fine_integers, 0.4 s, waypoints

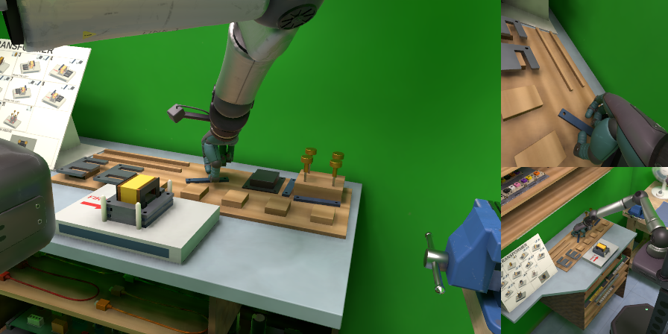R 680 1 15, 0 0 -100, 83 56 0, 15, tips 17 26 107, 17 68 107, 6 43 75, -10 40 66, -21 39 60. Base. Camera -103 -341 361, 89 29 -34, 33 -94 6
68004,120,1524,-14713,-27750,-41,1512,1688,2573,10677,1721,6829,10750,633,4340,7455,-965,4005,6639,-2121,3897,5987,0,0,0

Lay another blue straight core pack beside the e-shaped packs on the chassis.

67954,201,289,-14710,-27730,-61,1494,1692,2564,10678,1659,6852,10764,631,4350,7418,-967,4008,6673,-2100,3896,5998,17,-2,-1
